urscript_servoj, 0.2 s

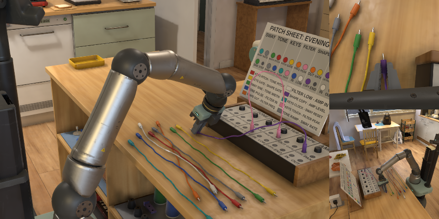R joints -10 25 -3 91 33 71 72, 544 183 15, -11 49 -87, 98 22 0, 11. Torso joints 270. Base. Camera -234 -982 677, 45 80 -39, 87 -49 0
servoj([-0.1779, 0.4300, -0.0520, 1.5879, 0.5803, 1.2367, 1.2548])
rq_move(230)
set_torso([0.270])
set_base([0.000, 0.000, 0.0000])

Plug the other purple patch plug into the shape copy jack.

servoj([-0.1782, 0.4229, -0.0527, 1.5785, 0.5767, 1.2507, 1.2642])
rq_move(254)
set_base([0.000, 0.000, 0.0002])
